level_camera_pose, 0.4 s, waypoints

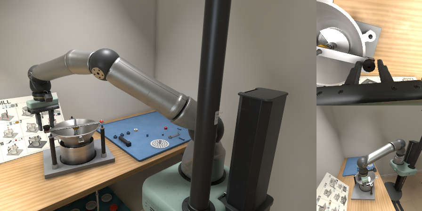R -473 366 855, 0 100 0, -67 0 -75, 37. Base. Camera 567, 1 29 96, 100 -2 0
R382591464500600500433500425037 B500500500

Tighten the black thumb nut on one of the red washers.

R382591464500600500433500426000
